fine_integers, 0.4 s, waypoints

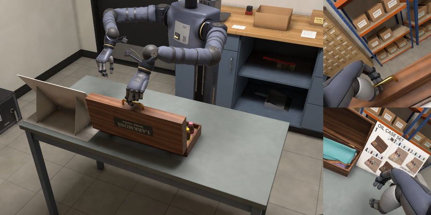R 576 -108 976, -1 14 -99, 96 28 3, 30, tips 15 24 125, 24 70 125, 6 69 125, -10 41 66, -21 39 60. L 740 349 1078, 7 -12 -99, -91 -41 -2, 4, tips 15 -38 124, 23 -57 125, 8 -56 125, -10 -41 57, -22 -41 52. Base. Camera 1451 1393 1885, -53 -64 -56, -76 65 -1
57608,-10796,97646,-18289,-24377,-1625,3027,1465,2423,12455,2358,6961,12520,623,6937,12547,-966,4050,6591,-2133,3901,5954,74040,34943,107842,25831,-16755,1946,357,1526,-3817,12364,2350,-5711,12480,777,-5638,12504,-1023,-4122,5662,-2157,-4078,5170,0,0,0

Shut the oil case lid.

57491,-10826,97717,-18293,-24385,-1643,2976,1464,2431,12478,2355,6966,12517,662,6897,12557,-968,4039,6551,-2113,3900,5955,71880,33931,108412,26091,-17043,2440,0,1797,-6333,11194,2125,-4526,11988,578,-4470,11924,-993,-4249,5610,-2116,-4075,5168,-2,0,-2
